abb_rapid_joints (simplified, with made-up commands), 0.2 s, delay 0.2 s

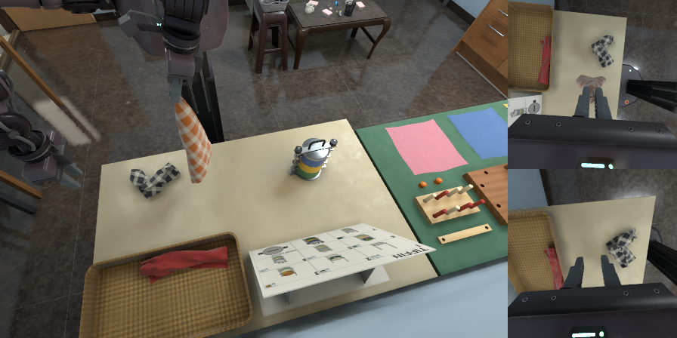R joints 122 63 -126 107 -79 11 -139, 452 -334 304, 0 0 -100, -100 0 0, 28. L joints 117 27 -88 114 -71 27 97, 381 -38 455, 0 -34 -94, -100 0 0, 8. Torso joints 846. Base. Camera 838 35 844, -49 13 -86, 24 97 1
T_ROB_R: MoveAbsJ [121.7,62.5,-125.6,107.1,-79.1,11.2,-138.8], v10, fine, tool0;
T_ROB_R: g_MoveTo 28.3;
T_ROB_L: MoveAbsJ [116.9,27.2,-88.2,114.4,-70.8,26.6,97.1], v10, fine, tool0;
T_ROB_L: g_MoveTo 8.2;
Set_torso [846.0];
Set_base [0.0,0.0,0.0];

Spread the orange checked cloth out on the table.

T_ROB_L: g_MoveTo 6.8;
Set_base [-0.2,0.0,0.0];
